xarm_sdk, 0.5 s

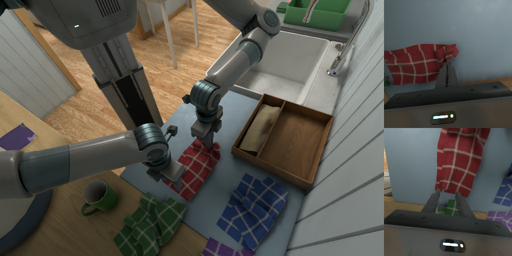R 533 -62 46, 0 0 -100, 92 39 0, 49. L 478 134 28, 0 0 -100, -38 92 0, 3. Base. Camera 802 -78 669, -54 25 -81, 55 83 -11
right.set_servo_cartesian([532.8, -61.5, 45.7, 179.9, -0.2, 112.9])
right.set_gripper_position(326)
left.set_servo_cartesian([478.4, 134.3, 28.1, -179.8, 0.1, -157.4])
left.set_gripper_position(20)
base.move(0.0, 0.0, 0.0)

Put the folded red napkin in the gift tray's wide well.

right.set_servo_cartesian([532.6, -61.6, 45.7, 179.9, -0.3, 112.9])
left.set_servo_cartesian([479.0, 131.9, 116.3, -179.8, 0.1, -157.4])
left.set_gripper_position(36)
